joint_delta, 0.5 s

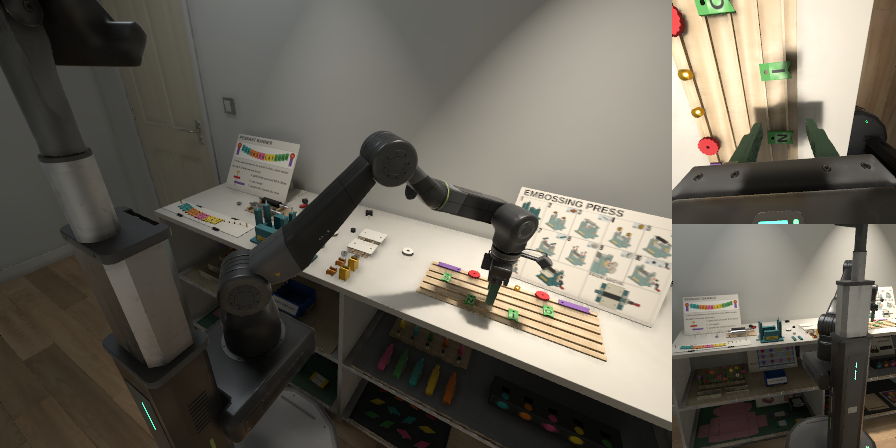R joints 45 57 52 0 72 42, 478 -512 73, 0 0 -100, -100 -4 0, 57. Torso joints 401. Base. Camera -310 -474 654, 75 45 -49, 52 -85 1

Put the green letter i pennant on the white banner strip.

R537590338498569464500 B500500500
